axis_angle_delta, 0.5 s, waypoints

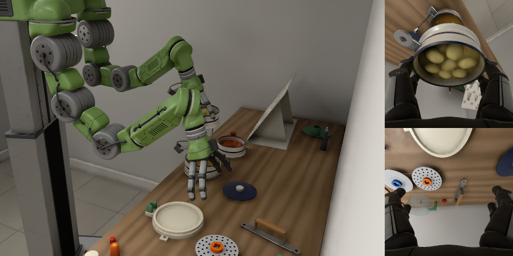R 577 -377 167, 33 -16 -93, 43 90 0, 126, tips 19 -88 137, 18 88 138, -18 88 138, -18 -88 138. L 531 -15 260, 34 15 -93, -37 93 1, 124, tips 19 70 147, 18 -69 148, -18 -69 148, -18 70 147. Base. Camera 546 -1272 724, -3 92 -39, 100 5 3

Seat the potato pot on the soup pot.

right position: -0.1 -0.1 -0.1; thumb: 0.0 0.0 0.0; index: 0.0 0.1 0.0; middle: 0.0 0.1 -0.1; ring: 0.0 0.0 0.0
left position: 1.4 -0.4 -4.5; rotation: 0.98 0.12 -0.13 0.2; gripper: 10.9; thumb: -0.1 -3.5 0.5; index: 0.4 5.6 0.1; middle: 0.4 5.3 0.1; ring: 0.4 -5.5 0.1
base: 0.1 0.0 0.0
